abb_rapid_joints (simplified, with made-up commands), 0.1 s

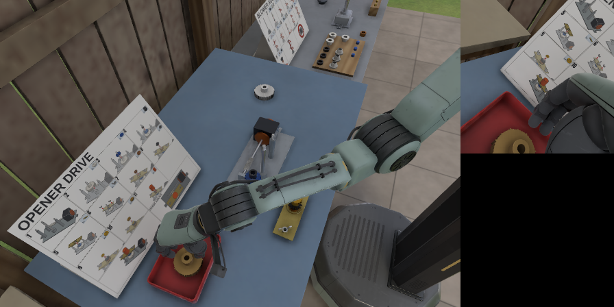R joints -49 37 61 -22 -68 38, 598 520 76, 1 0 -100, 97 25 1, 44, tips 19 25 149, 30 88 150, 8 88 150, -13 49 80. Torso joints 732. Camera 366 686 778, 29 -54 -79, -91 -42 -4
MoveAbsJ [-49.4,37.1,60.9,-22.1,-67.6,37.9], v10, fine, tool0;
g_MoveTo 44.1;
Set_thumb [19.2,24.7,148.9];
Set_index [30.4,87.8,150.3];
Set_middle [8.5,88.1,149.7];
Set_ring [-13.5,48.5,79.7];
Set_torso [732.1];

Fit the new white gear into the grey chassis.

MoveAbsJ [-47.9,35.2,70.4,-20.6,-74.3,34.0], v400, fine, tool0;
Set_thumb [19.2,24.4,148.9];
Set_index [30.3,87.9,150.3];
Set_middle [8.5,88.1,149.6];
Set_ring [-13.5,48.5,79.9];
